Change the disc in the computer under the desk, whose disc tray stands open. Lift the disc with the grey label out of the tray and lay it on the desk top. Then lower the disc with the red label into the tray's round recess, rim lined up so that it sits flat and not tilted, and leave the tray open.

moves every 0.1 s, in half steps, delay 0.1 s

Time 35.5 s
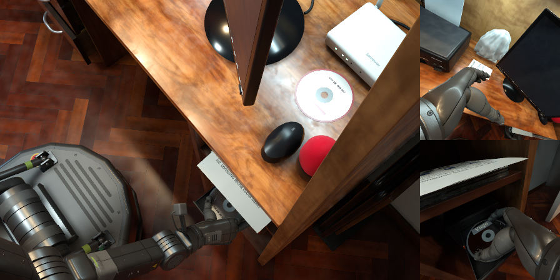C571 R501794309520569570597493478089t521494624i524592626m510604624r490540566l478539560e418709259 L432652415569553450458473413096t515512623i521394624m504394625r487393622l472396602e323661432

Rt495516502i500494501m496490502
Rr500500497l501500497
Rm496489501r500500497l501500497
Ri500499500
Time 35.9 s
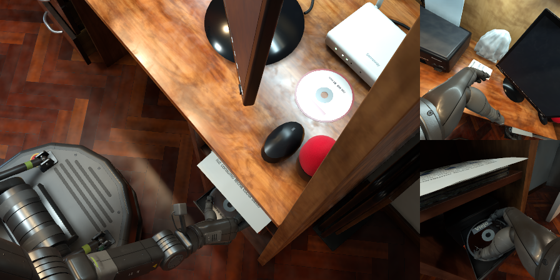C571 R501794309520569570597493479086t521495625i524587626m510605625r490540563l479539557e418709258 L432652415569553450458473413096t515512623i521394624m504394625r487393622l472396602e323661432

Rr500500497l500500498
Rr500501497l500500498
hold
R497508497r500501497l500501498
R497502500
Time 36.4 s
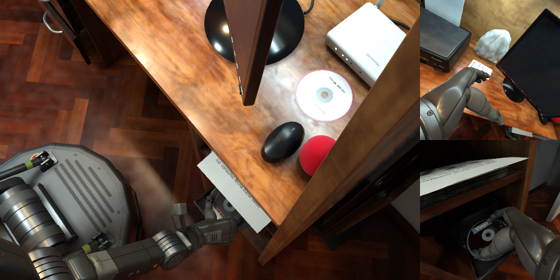C571 R501794309520569570598494479085t521496625i524586626m510605624r490541559l479539553e418709258 L432652415569553450458473413096t515512623i521394624m504394625r487393622l472396602e323661432

R498498501
R500492503497500503500r500501499l500501499
R500490503498500504500
R500488503497500505500
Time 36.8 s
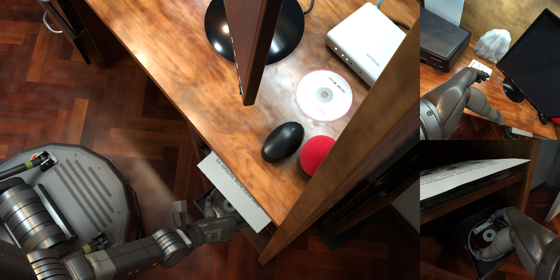C571 R501793310519570569598494479085t517496625i524586626m506606624r490541557l478541551e417709258 L432652415568553450458472413096t515512623i521394624m504394625r487393622l472396602e323661432

R501490502497502505500r499501499l500501499
R501492502495500504500
R501496502495500504500
R503494500495500504500
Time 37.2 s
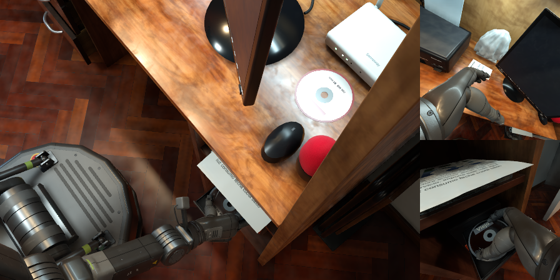C571 R501791310517572567598497479085t516496625i524586626m506606624r490542556l478542551e416709256 L432652415568553450458473413096t515512623i521394624m504394625r487393622l472396602e323661432

R503494500497500505500
R500494500495500507500
R500494500495500507500
R499492498495500507500
